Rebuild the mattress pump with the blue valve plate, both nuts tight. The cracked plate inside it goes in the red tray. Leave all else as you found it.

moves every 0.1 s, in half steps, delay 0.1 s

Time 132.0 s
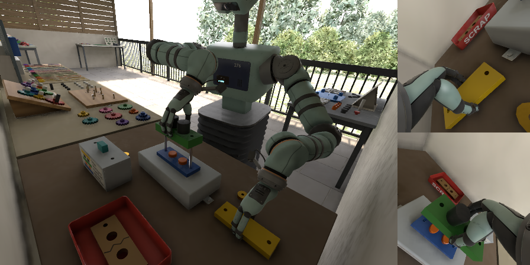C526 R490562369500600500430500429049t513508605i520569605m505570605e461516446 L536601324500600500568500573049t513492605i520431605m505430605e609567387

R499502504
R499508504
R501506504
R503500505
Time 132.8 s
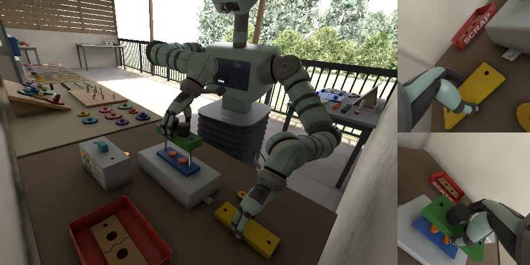C526 R490564369500600500430500429049t513508605i520569605m505570605e461517446 L536601324500600500568500573049t513492605i520431605m505430605e609567387

hold
R499500504
hold
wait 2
R499520504
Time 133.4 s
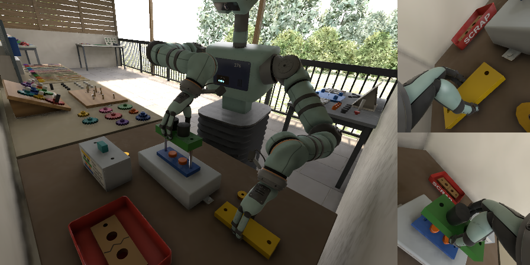C526 R490564369500600500430500429049t513508605i520569605m505570605e461517446 L536601324500600500568500573049t513492605i520431605m505430605e609567387

R499540504
R499560504
R502572502
R500558502t500515497i498488498m501492498
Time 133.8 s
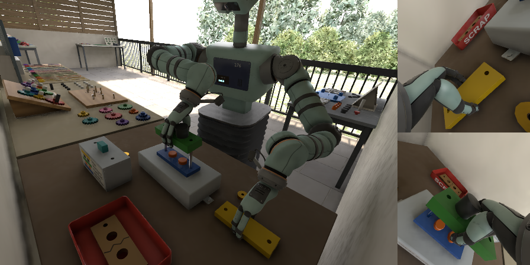C526 R490574369500600500430500429038t513514604i520566605m505564605e461521446 L536601324500600500568500573049t513492605i520431605m505431605e609567387

R497536503t500511498i499491499m501497499
R499518504t500504500i500498500m500501500
R500506502t500499501i501502501m499503501
Rt500499500i500502500m499504500
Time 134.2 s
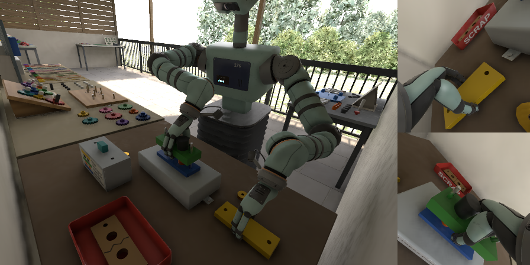C526 R490581369499600500430500429038t512513604i520566605m505562604e462527446 L536600324500600500568500573049t513492605i520431605m505431605e609567387

Rt500499500i500502500m500504500
Rt500499500i500503500m500504500
R499492504t501495500i500506500m500507501 L500492502
R499472504t501488500i500511500m500512501 L500472502
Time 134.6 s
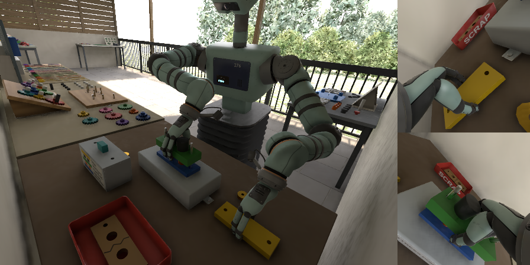C526 R490582369500600500430500429045t512510604i520569605m505567604e462527446 L536601324500600500568500573049t513492605i520431605m505431605e609567387

R499450504t501486500m500512501 L499446504
R499426504t500491500i500507500m500509500 L501420504
R499412504t500498500i500502500m500504500 L499402504
R497422503m500501500 L494398507
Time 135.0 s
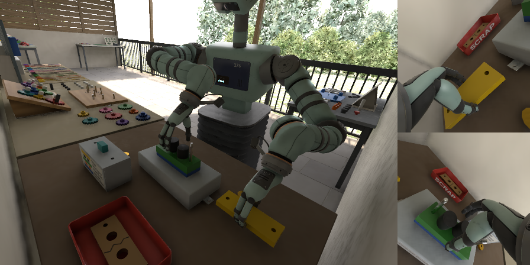C526 R490570369500600500430500429070t513497605i520580605m505580605e461522446 L536588324500600500568500573049t513492605i520431605m505431605e610563384

R489442504t500502500i500497500m500497500 L487404514
R473464502t499507500i500492500m500492500 L476418525
R454484502t499512500i500488500m500488500 L463430537
R432498504t500511500i500488500m500488500 L450444551e462482486
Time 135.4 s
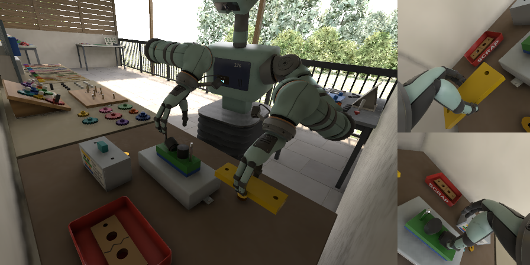C526 R486559369500600500430500429061t513502605i520574605m505575605e459515447 L533569328500600500568500574049t513492605i520431605m505431605e608553379

R413506504t500511500i500488500m500488500 L440456561502502500500
R403508503t500510500i500495500m500495500 L432466569
R401510503t500503500i500496500m500495500 L429470573500502500500
R399510503t500503500i500498500 L427472574500502500500
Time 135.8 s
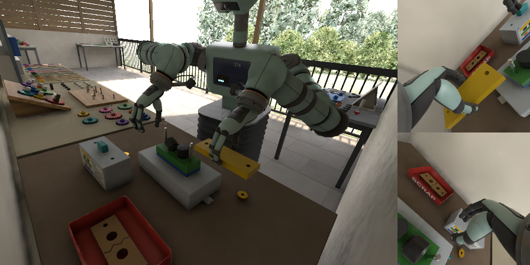C526 R466561369500600500430500429036t513515605i520563605m505564606e450518452 L519560341500600500568500573049t513492605i520431605m505431605e600550376

R399508503t500500499m500499500 L427472574
R403508503t500507499i500496499m500497499 L427470574t501483498i498510499m500508499e427486496
R407510504500498500500t500501500i500499500m500499500 L429472573500502500500e424486500
R423512504t500506499i500497499m500496499 L436478566e432486504
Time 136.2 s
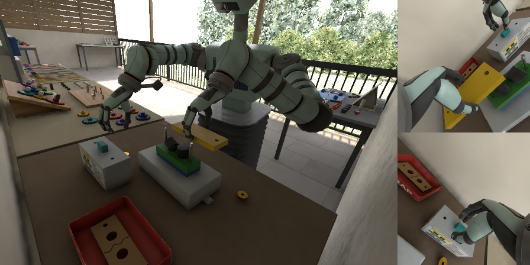C526 R444564369500600501430501429029t513518604i520559605m505561605e443521458 L502555357500600500569500572049t513492605i520431605m505431605e587546374

R446514503t500499500i500502500m501500500 L447486556502502500500
R471520502 L460504544
R487524501 L473522531
R498516502m500501500 L486532517
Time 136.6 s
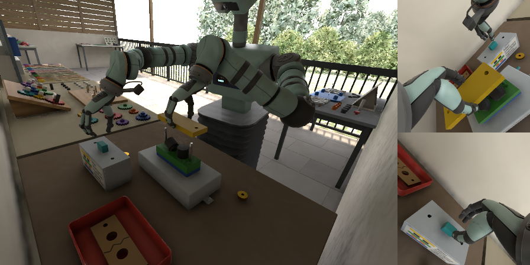C526 R433568369500600501430501428029t513518604i520560605m506560605e441524460 L491555368501600500570499572049t513492605i519431605m505431605e574543375

L496532509
L501518504
hold
hold
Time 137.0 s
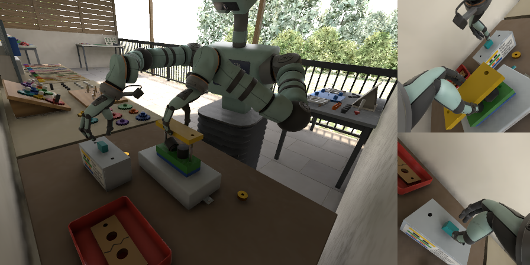C526 R433570368500600500430500428030t513518604i520561605m506560605e441525460 L490560369500600500570500572049t513492605i519431605m505431605e573547377

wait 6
R503496503 L502498500
hold
hold
hold
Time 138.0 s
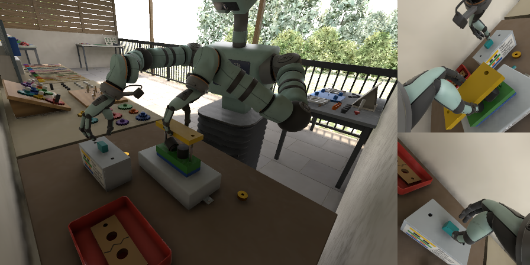C526 R434570368500600500430500428030t513518604i520561605m506560605e441525460 L490561369500600500570499572049t513492605i519431605m505431605e574548377

R502516502498496500500 L502498502498502502500
R502536500498490500500t500502500i500498500m500498500 Lt500483498i500509500
R502540502t500504500i500496500m500496500 L502504502498502502500
R502534502m500496500 L502510500
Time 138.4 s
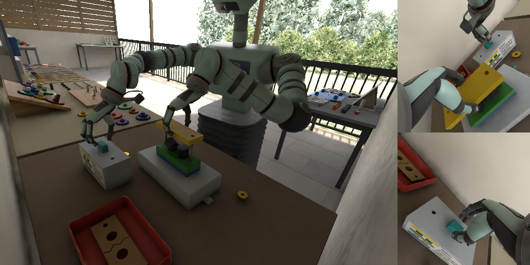C526 R434575368500600500433500425029t513519604i520560605m506560605e441528461 L490561369499600499571501571049t512492605i520431605m505431605e574548377

R502520502t500504500i500496500m500496500 L502510502
Rt500503500i500496500m500495500 L502508502
Rt500503500i500496500 L502504502
Rt500503500i500496500m500495500
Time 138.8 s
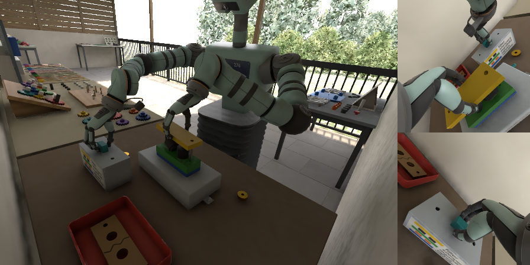C526 R434579368500600500434500425019t513523604i520555605m506554605e441530461 L490564368499600499571501571049t512492605i520431606m505430606e575550378

Rt500503500i500496500m500501500
Rt500499500i500496500
Rt500501500i500500499m500498500
Rt501508498i499497499m499494499
Rt501515496i499495498m499492497 L502498502
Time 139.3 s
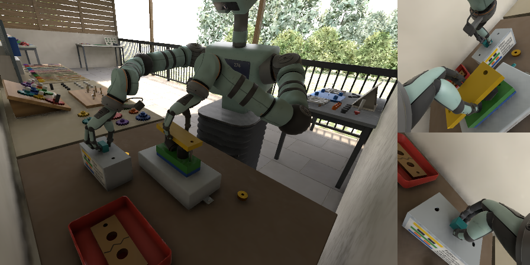C526 R434579368500600500434500425017t513523604i520552605m506554605e441530461 L490564369499600499571501571049t512492605i520431606m505430606e575550378

Rt501516495i499494498m499492497 L501502504495498495500
Ri499493498 L501506504490496492500
Rt501515495m500492497 L502506502
L504504501
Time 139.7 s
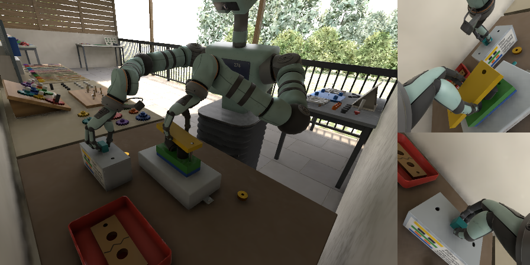C526 R434579368500600500434500425013t513526604i520552605m505551605e441530461 L490565369502600495570502572049t512492604i520431606m505430606e574550378

L502504502
L499504504
L500504502
L498506500
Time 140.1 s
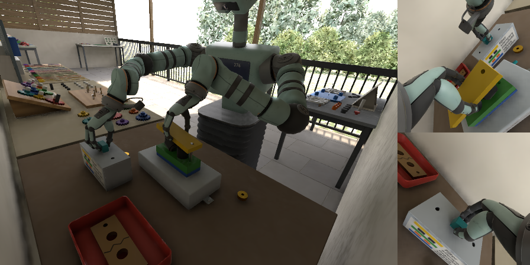C526 R434579368500600500434500425013t513526604i520551605m505551605e441531461 L490565369503600494570502572049t512492604i520431606m505430606e574550378

L500506500
L502506502
R502496502
hold
